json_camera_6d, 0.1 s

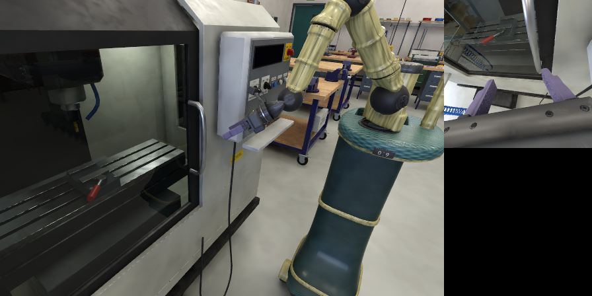R 28 -56 829, -82 42 39, 25 -34 91, 80. Camera 1466, 4 -89 -46
{"arm": {"position": [0.028, -0.056, 0.829], "rotation": [-0.515, -0.839, -0.173, 0.251, -0.340, 0.906], "gripper": 0.080}}

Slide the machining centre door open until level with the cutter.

{"arm": {"position": [0.005, -0.059, 0.855], "rotation": [-0.424, -0.864, -0.273, 0.246, -0.400, 0.883], "gripper": 0.080}}
